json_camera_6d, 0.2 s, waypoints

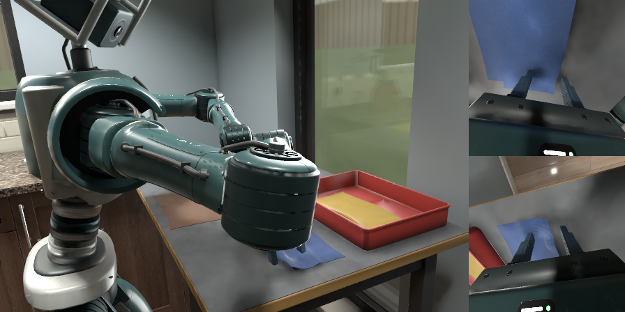R 101 183 712, 17 94 30, -90 27 -34, 52. L 23 161 880, 9 96 28, -91 20 -37, 55. Base. Camera 406, -6 -96 -27
{"right": {"position": [0.101, 0.183, 0.712], "rotation": [0.405, 0.214, -0.889, -0.899, 0.270, -0.345], "gripper": 0.052}, "left": {"position": [0.023, 0.161, 0.880], "rotation": [0.407, 0.222, -0.886, -0.909, 0.195, -0.369], "gripper": 0.055}, "base": [0.000, 0.000, 0.000]}

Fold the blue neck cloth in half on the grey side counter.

{"right": {"position": [0.102, 0.184, 0.713], "rotation": [0.406, 0.220, -0.887, -0.899, 0.272, -0.344], "gripper": 0.052}, "left": {"position": [0.023, 0.164, 0.881], "rotation": [0.408, 0.223, -0.885, -0.909, 0.194, -0.370], "gripper": 0.050}, "base": [0.000, -0.001, 0.000]}
